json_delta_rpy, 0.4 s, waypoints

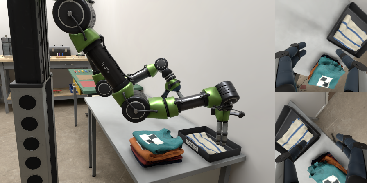R 684 -253 955, 11 4 -99, -48 -87 -9, 79, tips 0 -48 146, 12 48 147, -12 48 147. L 588 71 990, 11 0 -99, 60 -80 7, 80, tips 0 49 146, 12 -48 147, -12 -48 147. Base. Camera 130 -988 1372, 22 94 -27, 98 -21 5

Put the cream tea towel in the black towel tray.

{"right": {"position": {"x": -0.2, "y": -31.7, "z": 11.1}, "rotation": {"roll": -1.8, "pitch": 1.2, "yaw": 5.5}, "thumb": {"thumb_x": 0.0, "thumb_y": 0.5, "thumb_z": 0.0}, "index": {"index_x": 0.0, "index_y": 0.4, "index_z": 0.0}, "middle": {"middle_x": 0.0, "middle_y": 0.4, "middle_z": 0.0}}, "left": {"position": {"x": -17.2, "y": 23.6, "z": 22.3}, "rotation": {"roll": 1.2, "pitch": 1.5, "yaw": -3.2}, "grip": 0.64, "thumb": {"thumb_x": 0.0, "thumb_y": 0.3, "thumb_z": 0.0}, "index": {"index_x": 0.0, "index_y": -0.3, "index_z": 0.0}, "middle": {"middle_x": 0.0, "middle_y": -0.3, "middle_z": 0.0}}, "base": {"forward": 0.0, "left": -0.1, "turn_left": 0.0}}
